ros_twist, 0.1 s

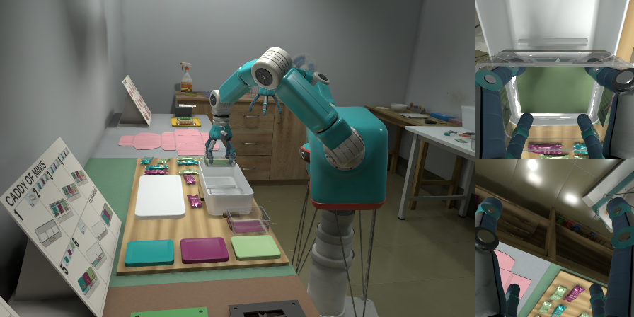R 333 -441 993, 1 0 -100, 0 100 0, 126, tips 0 -73 123, 72 0 123, 0 72 123, -72 0 123. L 464 86 900, 0 0 -100, 46 89 0, 82, tips 0 49 124, 48 0 125, 0 -47 126, -48 0 125. Base. Camera 252 1431 1323, 10 -95 -30, -99 -12 5

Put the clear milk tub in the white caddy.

right_twist: {linear: {x: 0.000, y: 0.000, z: 0.000}, angular: {x: 0.00, y: 0.00, z: 0.00}}
right_gripper: {position: 0.126}
right_thumb: {thumb_x: 0.000, thumb_y: 0.000, thumb_z: 0.000}
right_index: {index_x: 0.000, index_y: 0.000, index_z: 0.000}
right_middle: {middle_x: 0.000, middle_y: 0.000, middle_z: 0.000}
right_ring: {ring_x: 0.000, ring_y: 0.000, ring_z: 0.000}
left_twist: {linear: {x: 0.008, y: -0.077, z: -0.064}, angular: {x: 0.05, y: 0.08, z: 0.00}}
left_gripper: {position: 0.126}
left_thumb: {thumb_x: 0.000, thumb_y: 0.000, thumb_z: 0.000}
left_index: {index_x: 0.000, index_y: 0.000, index_z: 0.000}
left_middle: {middle_x: 0.000, middle_y: 0.011, middle_z: 0.000}
left_ring: {ring_x: 0.000, ring_y: 0.000, ring_z: 0.000}
cmd_vel: {linear: {x: 0.000, y: 0.000}, angular: {z: 0.00}}
